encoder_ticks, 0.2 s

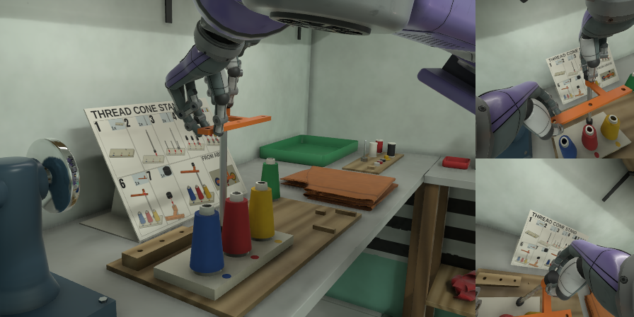R joints 141 -1 -99 87 79 -96 110, 511 97 301, 1 0 -100, 91 -42 1, 22, tips 15 28 124, 24 65 125, 6 65 125, -10 42 56. L joints 147 81 -111 132 77 -58 63, 450 219 267, 1 -31 -95, -100 -1 0, 16, tips 15 -30 124, 24 -61 125, 7 -61 125, -10 -43 56. Torso joints 417. Base. Camera 41 734 360, 55 -81 -21, -82 -57 1
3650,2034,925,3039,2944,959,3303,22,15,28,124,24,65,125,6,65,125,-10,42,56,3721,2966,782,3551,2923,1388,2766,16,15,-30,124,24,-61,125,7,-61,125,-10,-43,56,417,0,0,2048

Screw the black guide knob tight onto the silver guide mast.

3635,2021,944,3017,2938,921,3311,23,15,27,124,24,66,125,6,66,125,-10,42,57,3722,2967,783,3551,2924,1387,2767,1,16,-41,121,23,-55,123,6,-55,123,-10,-43,56,416,0,0,2048
